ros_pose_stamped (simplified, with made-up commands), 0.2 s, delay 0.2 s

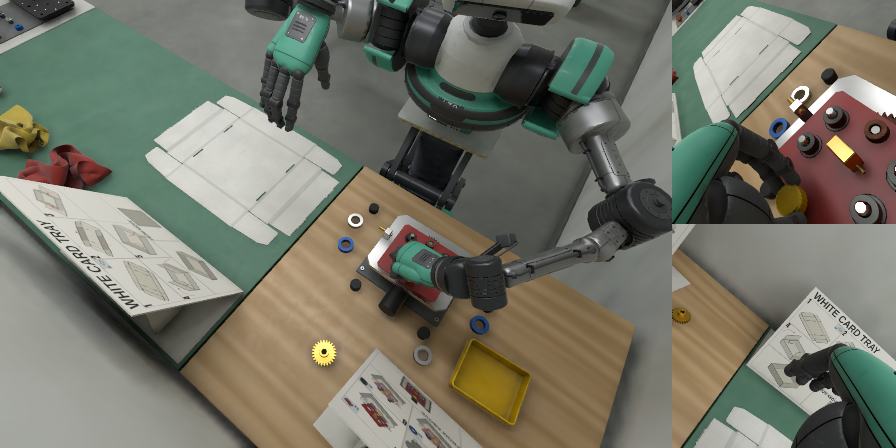R 463 -179 359, 0 0 -100, 100 0 0, 96, tips 15 -12 123, 21 106 124, 4 106 125, -13 107 122, -28 104 102. L 527 112 108, 0 1 -100, 27 96 1, 20, tips 15 -28 125, 24 -63 126, 6 -65 125, -10 -40 64, -21 -40 57. Base. Camera 833 103 766, -42 -24 -87, -54 84 3
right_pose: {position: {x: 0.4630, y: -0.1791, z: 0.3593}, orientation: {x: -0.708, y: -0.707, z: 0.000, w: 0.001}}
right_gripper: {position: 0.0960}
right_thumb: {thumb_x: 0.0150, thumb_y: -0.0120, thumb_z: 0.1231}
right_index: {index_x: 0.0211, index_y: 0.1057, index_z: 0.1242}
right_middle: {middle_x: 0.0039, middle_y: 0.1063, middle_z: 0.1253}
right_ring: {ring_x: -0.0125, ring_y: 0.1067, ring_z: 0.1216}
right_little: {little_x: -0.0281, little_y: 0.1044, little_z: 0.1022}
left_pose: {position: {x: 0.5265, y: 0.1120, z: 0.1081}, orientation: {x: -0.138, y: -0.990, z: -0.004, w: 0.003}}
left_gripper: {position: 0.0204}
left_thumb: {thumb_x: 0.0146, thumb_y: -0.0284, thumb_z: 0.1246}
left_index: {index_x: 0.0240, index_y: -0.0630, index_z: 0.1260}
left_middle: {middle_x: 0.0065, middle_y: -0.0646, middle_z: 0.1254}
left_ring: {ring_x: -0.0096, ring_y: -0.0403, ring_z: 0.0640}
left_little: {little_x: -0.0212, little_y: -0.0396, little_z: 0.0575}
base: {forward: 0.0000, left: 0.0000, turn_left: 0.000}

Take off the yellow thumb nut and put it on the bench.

right_pose: {position: {x: 0.4628, y: -0.1790, z: 0.3595}, orientation: {x: -0.708, y: -0.707, z: 0.000, w: 0.000}}
left_pose: {position: {x: 0.5262, y: 0.1124, z: 0.1087}, orientation: {x: 0.301, y: -0.954, z: -0.001, w: 0.001}}
left_gripper: {position: 0.0048}
left_thumb: {thumb_x: 0.0177, thumb_y: -0.0454, thumb_z: 0.1196}
left_index: {index_x: 0.0220, index_y: -0.0530, index_z: 0.1230}
left_middle: {middle_x: 0.0060, middle_y: -0.0561, middle_z: 0.1215}
left_ring: {ring_x: -0.0096, ring_y: -0.0402, ring_z: 0.0593}
left_little: {little_x: -0.0202, little_y: -0.0406, little_z: 0.0548}
base: {forward: -0.0001, left: 0.0002, turn_left: 0.000}
